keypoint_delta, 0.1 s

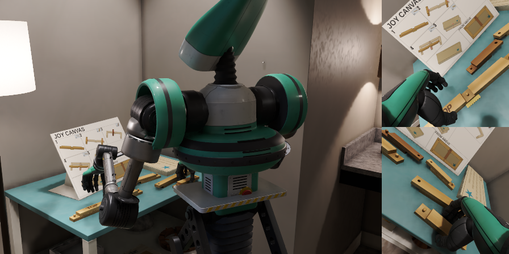R -16 656 1675, 1 100 0, -80 0 61, 45, tips 15 17 125, 21 76 126, 4 76 125, -12 77 122, -27 79 109. L -350 602 1410, 2 100 4, 67 2 -75, 61, tips 15 -9 124, 21 -84 126, 4 -84 125, -12 -85 121, -28 -87 109. Base. Camera 676, 0 23 97, 100 -1 0

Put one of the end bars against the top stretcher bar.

R500502499493501506506501496t500504500i500494500m500495500r500495500l500496500 L500500500504499496498499503t499500500i500500500m500501500r500499500l500500500
